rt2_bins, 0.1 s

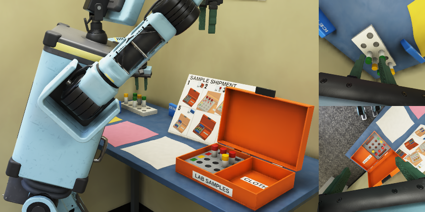R 429 -45 534, 0 0 -100, 0 100 0, 110. L 297 719 151, 7 24 -97, -96 29 1, 35. Base. Camera 93 -1263 636, 15 95 -28, 99 -15 2

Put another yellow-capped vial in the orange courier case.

0 128 128 128 128 128 128 0 129 145 127 128 128 135 175 128 128 128
